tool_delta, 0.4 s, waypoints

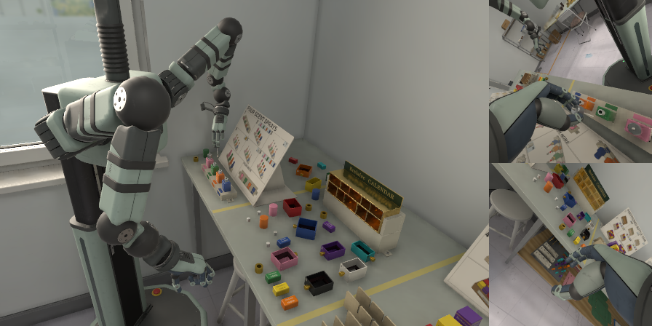R -111 608 549, -1 100 -1, 93 1 38, 48, tips 13 9 105, 20 69 105, 6 70 105, -8 33 55. L -101 544 1226, 0 100 2, 4 -2 100, 12, tips 12 -27 104, 20 -52 105, 5 -52 105, -8 -36 46. Base. Camera 708, 1 46 89, 100 -2 0

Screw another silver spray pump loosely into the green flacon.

R500500500500500500501t500500500i500499500m500500500r500500500 L512494504502500505488t502491497i498509497m500502499r500500500 B500500500
